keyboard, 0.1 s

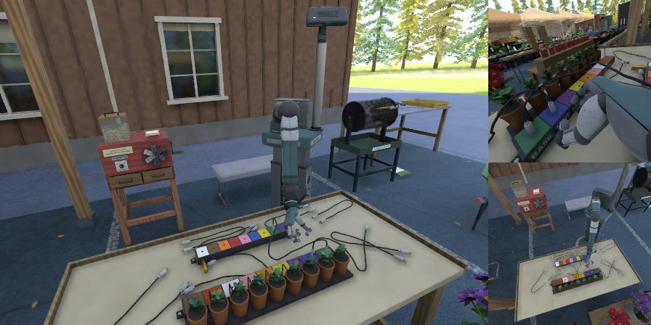R 210 639 764, 51 62 -60, -76 0 -65, 24, tips 16 19 107, 16 74 108, 6 43 74. Base. Camera 712, -2 37 93, 100 5 0

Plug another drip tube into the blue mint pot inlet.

> d4 r2 s15 q1 x5 thumb 0 0 1 index -1 -1 2 middle -1 0 1
